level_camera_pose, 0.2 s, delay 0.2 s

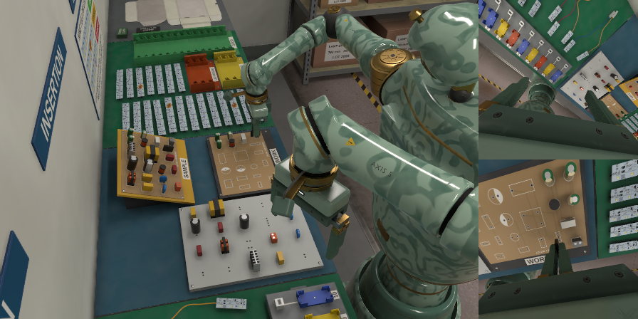R 45 872 1085, 0 100 0, -20 0 98, 5. L 102 572 454, 0 100 0, -66 0 75, 110. Base. Camera 931, -1 68 74, 100 1 0
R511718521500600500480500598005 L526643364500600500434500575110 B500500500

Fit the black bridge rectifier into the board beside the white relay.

R511724522500600500480500598000 L526643363
